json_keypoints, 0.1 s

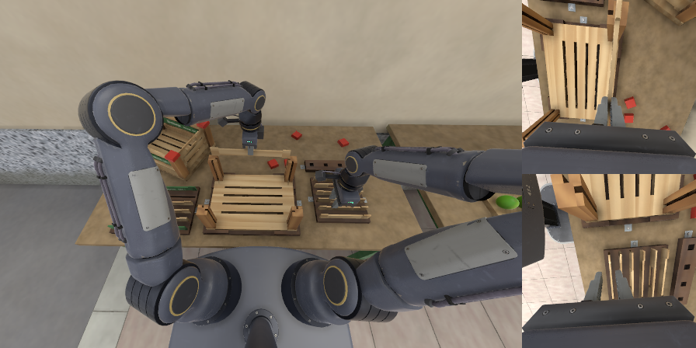R 323 -250 165, 0 1 -100, 100 -1 0, 24. L 502 45 218, 0 4 -100, 100 0 0, 5. Base. Camera 43 0 746, 56 1 -83, 1 -100 0
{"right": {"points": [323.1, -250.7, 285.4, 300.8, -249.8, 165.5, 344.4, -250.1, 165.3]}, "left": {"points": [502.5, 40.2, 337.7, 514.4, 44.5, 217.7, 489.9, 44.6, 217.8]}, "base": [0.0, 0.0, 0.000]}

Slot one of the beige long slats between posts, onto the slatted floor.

{"right": {"points": [326.5, -288.9, 251.6, 304.2, -288.3, 131.7, 347.9, -288.6, 131.6]}, "left": {"points": [503.4, 35.0, 331.9, 513.4, 38.9, 212.0, 493.2, 38.9, 212.0]}, "base": [0.0, -0.1, 0.000]}
